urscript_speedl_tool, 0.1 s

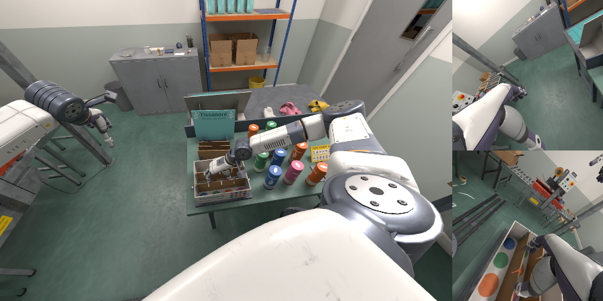R -36 634 366, 0 100 1, -100 0 -6, 70, tips 15 4 124, 24 88 125, 7 90 125, -10 41 66, -21 40 59. L -433 386 409, 0 100 0, 53 0 -85, 96, tips 15 12 123, 21 -106 124, 4 -106 125, -13 -107 122, -28 -104 102. Base. Camera 737, 0 76 65, 100 0 0

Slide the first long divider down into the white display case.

speedl(in_tool([0.000, 0.000, 0.000, 0.00, 0.00, 0.00]), a=5) # right
rq_move(69) # right
set_thumb([0.000, 0.000, 0.000]) # right
set_index([0.000, 0.000, 0.000]) # right
set_middle([0.000, 0.000, 0.000]) # right
set_ring([0.000, 0.000, 0.000]) # right
set_little([0.000, 0.000, 0.000]) # right
speedl(in_tool([0.000, 0.000, 0.000, 0.00, 0.00, 0.00]), a=5) # left
rq_move(0) # left
set_thumb([0.000, 0.000, 0.000]) # left
set_index([0.000, 0.000, 0.000]) # left
set_middle([0.000, 0.000, 0.000]) # left
set_ring([0.000, 0.000, 0.000]) # left
set_little([0.000, 0.000, 0.000]) # left
set_base([0.000, 0.000, 0.00])
